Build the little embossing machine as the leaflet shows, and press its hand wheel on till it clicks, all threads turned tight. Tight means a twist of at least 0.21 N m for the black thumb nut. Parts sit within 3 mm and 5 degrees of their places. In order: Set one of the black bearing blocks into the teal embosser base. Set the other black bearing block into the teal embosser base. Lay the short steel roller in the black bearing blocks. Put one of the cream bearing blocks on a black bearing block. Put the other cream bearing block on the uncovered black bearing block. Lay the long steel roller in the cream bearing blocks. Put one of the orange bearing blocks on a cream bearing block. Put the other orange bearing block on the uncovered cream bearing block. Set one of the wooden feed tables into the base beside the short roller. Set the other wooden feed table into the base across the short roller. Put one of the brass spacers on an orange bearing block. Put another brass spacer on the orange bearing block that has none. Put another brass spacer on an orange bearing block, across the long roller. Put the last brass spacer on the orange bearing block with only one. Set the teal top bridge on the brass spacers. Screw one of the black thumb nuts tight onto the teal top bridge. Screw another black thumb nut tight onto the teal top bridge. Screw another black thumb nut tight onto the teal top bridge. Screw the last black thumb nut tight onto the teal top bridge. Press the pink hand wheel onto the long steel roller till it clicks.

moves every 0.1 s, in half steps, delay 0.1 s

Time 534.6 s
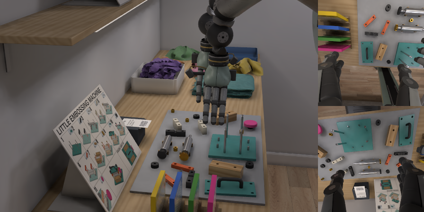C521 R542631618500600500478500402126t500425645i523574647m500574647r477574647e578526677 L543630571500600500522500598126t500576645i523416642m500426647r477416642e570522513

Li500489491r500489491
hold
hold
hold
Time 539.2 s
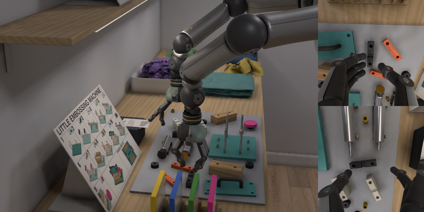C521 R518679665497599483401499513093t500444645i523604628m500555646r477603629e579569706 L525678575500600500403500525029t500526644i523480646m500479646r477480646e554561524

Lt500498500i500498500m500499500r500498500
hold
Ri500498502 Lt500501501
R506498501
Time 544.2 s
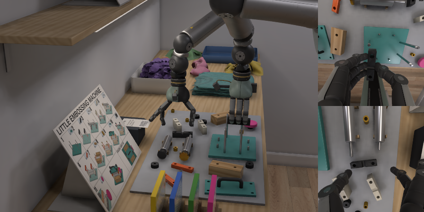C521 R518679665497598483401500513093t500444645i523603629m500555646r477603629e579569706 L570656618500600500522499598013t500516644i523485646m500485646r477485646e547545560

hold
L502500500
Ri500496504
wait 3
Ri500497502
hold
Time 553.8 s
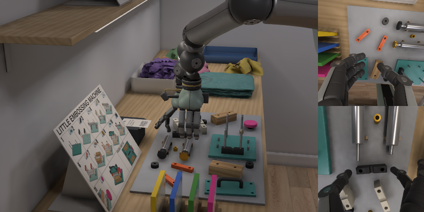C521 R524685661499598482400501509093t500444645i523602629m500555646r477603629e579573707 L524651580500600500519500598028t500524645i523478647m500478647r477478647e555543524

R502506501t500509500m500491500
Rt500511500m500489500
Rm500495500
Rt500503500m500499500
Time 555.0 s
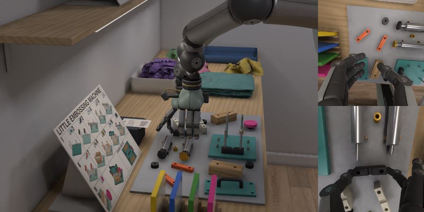C521 R523685662499598483400500508074t500451645i523595636m500543646r477594636e579573707 L524651580500600500519500598028t500524645i523478647m500478647r477478647e555543524

R504462499505466505500i500493504e492468492
R504450499506450507500i500493504r500497502e492456492
R502438500508436508500i500493504r500496502e490442486
R504432501510428508500i500493504e492436481
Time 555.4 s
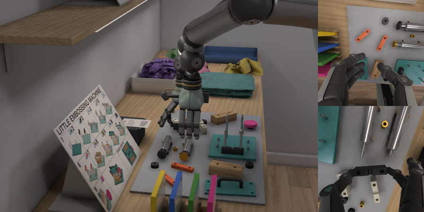C521 R523679662499599485401497489074t500451645i523587640m500543646r477589640e578565707 L524651580500600500519500598028t500524645i523478647m500478647r477478647e555543524

R508432500510424506500e493430479
R514434497509422504500i500496502r500497502e495442481
R523444494509424502500r500496502e499460488
R533458492507426503500e502460489
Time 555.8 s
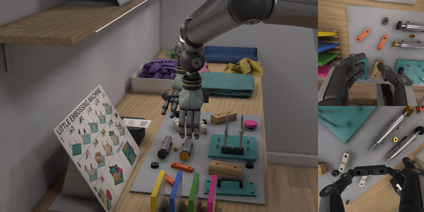C521 R525663661500600492426495433074t500451645i523580644m500543646r477585642e577550704 L524651580500600500519500598028t500524645i523478647m500478647r477478647e555542524

R541472490506426501500e502466489
R548480487508424500500e499480488
R557490482508424500500i500499500r500498501e499484488
R563496481508424498500e500474482
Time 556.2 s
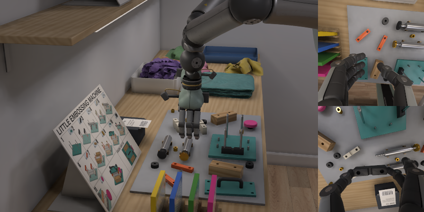C521 R531656659501600498468498405074t500451645i523579645m500543646r477581644e578542703 L524651580500600500519500598028t500524645i523478647m500478647r477478647e555543524

R570498481507424496500e500476482
R570498481507426494500e497494488
R572498481506422492500
R570500481506422492500
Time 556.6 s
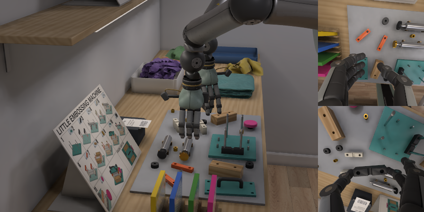C521 R547656654502600505532504405074t500451645i523578645m500543646r477579645e579538701 L525651580500600500519500598028t500524645i523478647m500478647r477478647e555543524

R568500482506426492500
R565498480506424490500
R554498485505428488500e496480456
R542498488505432488500
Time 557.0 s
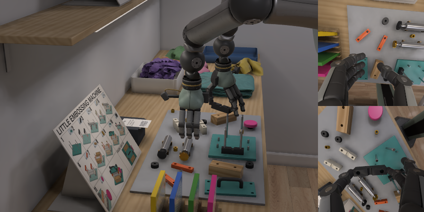C521 R561656650503599512579505439074t500451645i523578645m500543646r477579645e578534695 L524651580500600500519500598028t500524645i523478647m500478647r477478647e555543524

R531498493504446491500
R525500494503464493500
R526498496501482498500
R528498496
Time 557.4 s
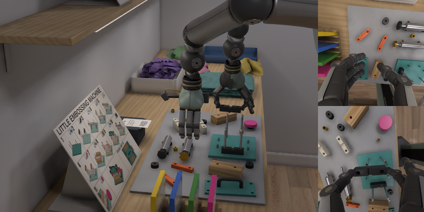C521 R568656648504599517597500476074t500451645i523578645m500543646r477579645e577531687 L524651580500600500519500598028t500524645i523478647m500478647r477478647e555543524

R523498494500500500500 L502498501
R516500496
R508500500
hold
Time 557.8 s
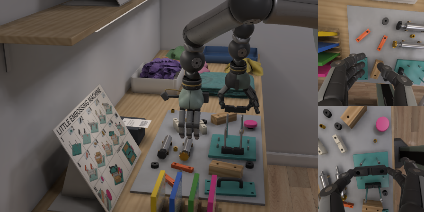C521 R573656647504598517598500479074t500451645i523578645m500543646r477579645e577531686 L524651580500600500519500598028t500524645i523478647m500478647r477478647e555543524

hold
R502498501
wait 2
R503500503
R503502505
R504504507
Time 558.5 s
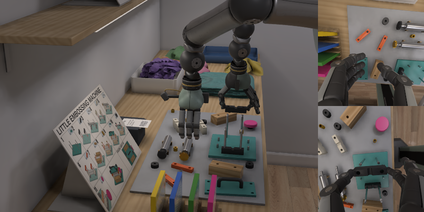C521 R573656647504598517598500478074t500451645i523578645m500543646r477579645e577531686 L524651580500600500519500598028t500524645i523478647m500478647r477478647e555543524

R502504508
R502504510
R504506509500498500500
R504506507
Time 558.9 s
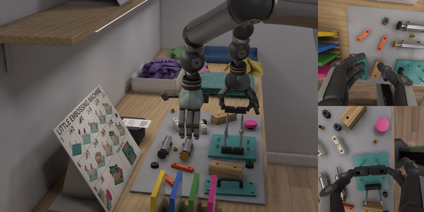C521 R573657648504598517598500478074t500451645i523578645m500543646r477579645e577532687 L524651580500600500519500598028t500524645i523478647m500478647r477478647e555543524

R503506505
R503508503
R503510503
R502508501
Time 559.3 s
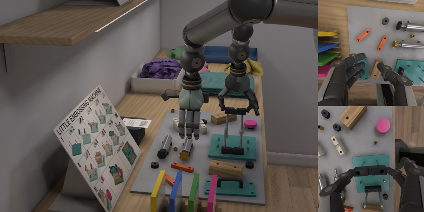C521 R573659649504598517598500479074t500451645i523578645m500543646r477579645e577533687 L524651580500600500519500598028t500524645i523478647m500478647r477478647e555543524

R502508501
R502508501
R502508501
hold
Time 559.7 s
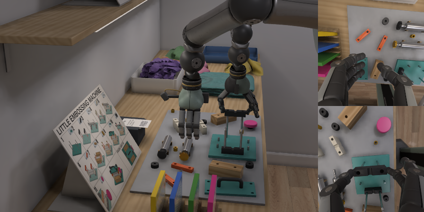C521 R573661649504598517598500479074t500451645i523578645m500543646r477579645e576535687 L524651580500600500519500598028t500524645i523478647m500478647r477478647e555543524

hold
R504500501
hold
hold
R502506501
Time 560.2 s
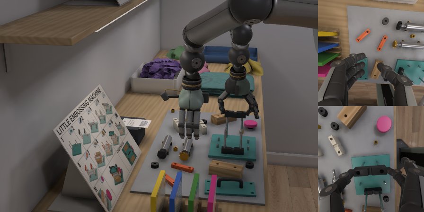C521 R573662649504598517598500479074t500451645i523578645m500543646r477579645e576536687 L524651580500600500519500598028t500524645i523478647m500478647r477478647e555543524

R502516501
R502530501
R502542501e490556511
R502548501e491570521
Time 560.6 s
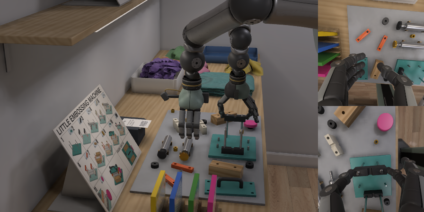C521 R573667649504598517598500479074t500451645i523578645m500543646r477579645e575539686 L524651580500600500519500598028t500524645i523478647m500478647r477478647e555543524

R502552501e493574516
R502550500e496566509
R502546500e499564513 Le497502507
R502534501e503548514
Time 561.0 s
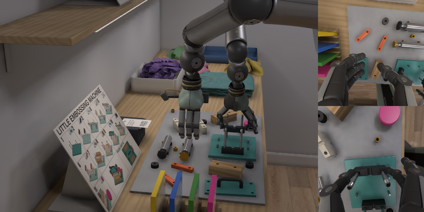C521 R573678649504598517598500479074t500451645i523578645m500543646r477579645e573554689 L524651580500600500519500598028t500524645i523478647m500478647r477478647e555543524

R504522501e503534512
R502514501e503524512
R502510501e503520512
Re503516505
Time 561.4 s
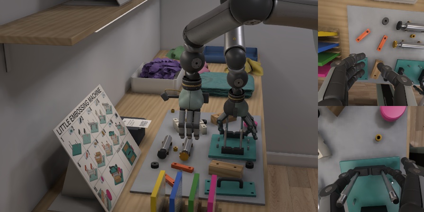C521 R573683649504598517598500479074t500451645i523578645m500543646r477579645e574563692 L524651580500600500519500598028t500524645i523478647m500478647r477478647e555543524

R502500501500500502500
hold
hold
Rt500513500m500481498 L501496506500492502500t500501500i500498500m500498500r500499500
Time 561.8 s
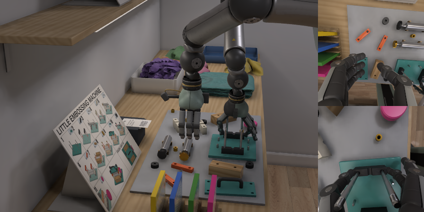C521 R573684649503598517598501479074t500451645i523578645m500543646r477579645e574565692 L525651580500600500519500598028t500524645i523478647m500478647r477478647e555542525

Rt500504500m500493500 L499498515500482502500t500505500i500495500m500495500r500495500
Rt500499500m500501500 L498498525500464502500t500507500i500493500m500493500r500493500
L494498534500448502500
Rt500499500 L491498541501436504500
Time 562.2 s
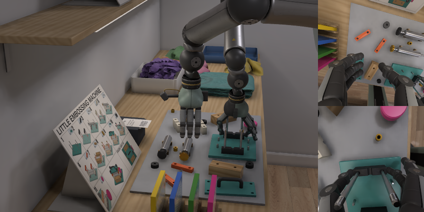C521 R573684649503598517598501479077t500449645i523578645m500544647r477579645e574565692 L524651583499600501499499600037t500528645i523473647m500473647r477473647e554543526

R502496501m500501500 L491498547503428505500
R502484500t500498500m500501500 L491498549503424505500
R502466500m500502500 L491498547505424503500
R502442501m500501500 L493500547505424503500e487512540
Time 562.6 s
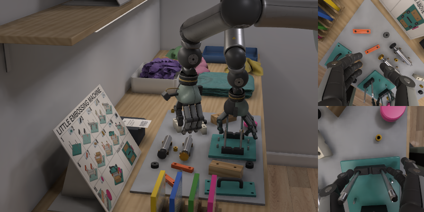C521 R573682649503598517598501479080t500448645i523578645m500546646r477579645e574564693 L521651593496600501448497585042t500531645i523471647m500471647r477471647e551547532

R502424501t500496500i500511494m500504500r500511494 L492500545505424505500
R504414501t500495500i500514492m500507500r500516490 L492500543505424505500
R504414501t500493500i500523485m500498500r500522485 L493500541507424503500
R502432501500498498500t500498500m500492500 L493502539507426503500
